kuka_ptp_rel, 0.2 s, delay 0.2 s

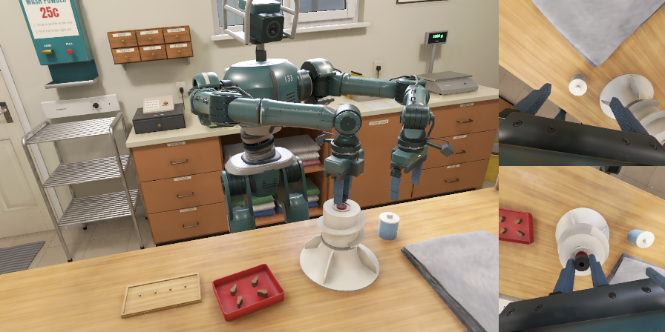R joints 99 2 -101 61 -77 85 -147, 532 19 1061, 0 -1 -100, -43 90 -1, 26. L joints 86 43 -87 87 87 -91 -114, 519 235 1028, 0 1 -100, 37 -93 -1, 110. Torso joints 473. Base. Camera 1155 -410 1508, -87 26 -43, 32 95 -7

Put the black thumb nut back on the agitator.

R: PTP_REL {A1 0.05, A2 -0.02, A3 0.01, A4 0.32, A5 -0.03, A6 -0.07, A7 0.33}
R: GRIP(0.4)
L: PTP_REL {A1 0.04, A2 0.12, A3 0.02, A4 0.27, A5 -0.01, A6 -0.02, A7 0.15}
